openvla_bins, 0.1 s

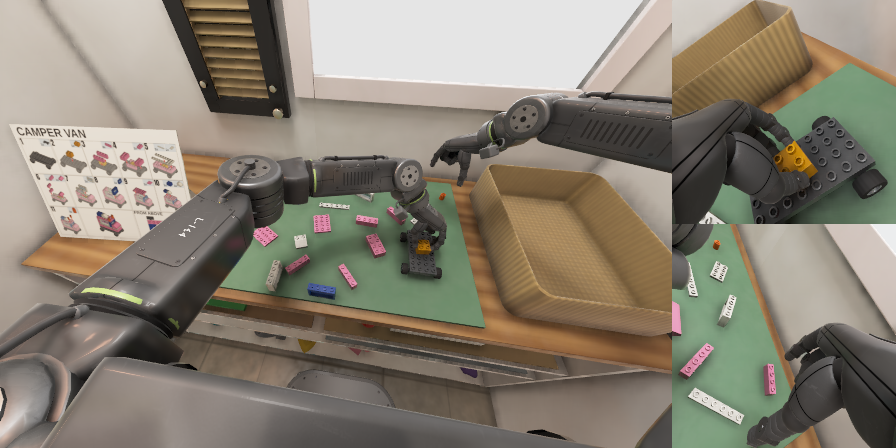R 276 -130 561, 0 62 78, -51 -67 54, 52, tips 13 -5 105, 13 83 105, 5 37 62, -9 34 56, -18 33 50. L 221 52 563, -4 77 63, -98 -14 11, 25, tips 16 -20 104, 20 -59 105, 1 -56 104, -9 -36 47, -18 -35 43. Base. Head 8 51. Camera 538, 0 -62 -78

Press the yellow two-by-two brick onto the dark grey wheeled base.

128 128 128 128 128 128 164 128 128 128 128 128 128 128 128 128 128 128 128 128 128 128 128 131 130 128 128 128 31 128 128 128 128 128 128 128 128 128 128 128 128 128 128 128 128 128 128 128 128
